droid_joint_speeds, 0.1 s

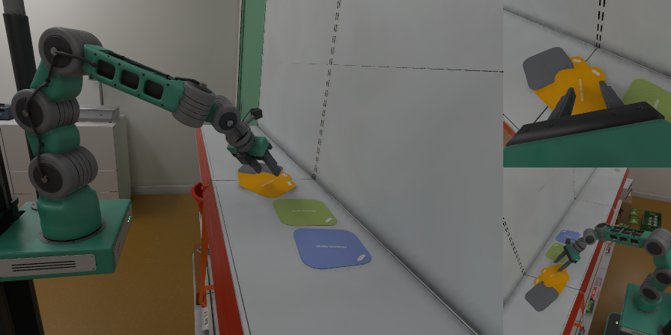R joints 20 -9 28 96 -41 27 -34, 605 19 1116, 59 41 -69, 67 -73 13, 55. Torso joints 537. Camera 368 -813 1417, 21 92 -33, 98 -20 6

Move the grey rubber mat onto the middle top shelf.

[-0.49, -0.18, 0.03, 0.14, 0.18, -0.07, -0.11, 0.50, 0.000]
